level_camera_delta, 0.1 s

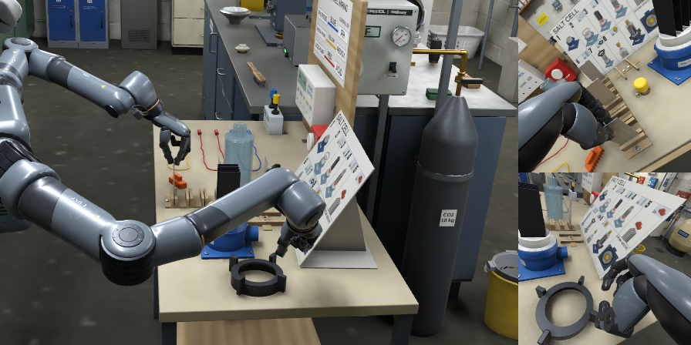R 107 783 1398, -31 93 20, 55 0 83, 7, tips 17 30 107, 25 62 109, 6 44 75, -13 40 67. L -184 761 1831, -1 100 0, -99 -1 -14, 0, tips 17 -36 124, 24 -53 125, 6 -52 125, -13 -41 66. Camera 1744, 2 39 92, 100 -6 0

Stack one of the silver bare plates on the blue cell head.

R500500500500500500499t500499500i500500500m500500500r500500499 L500500500t501496499i500503498m500502498r500500499
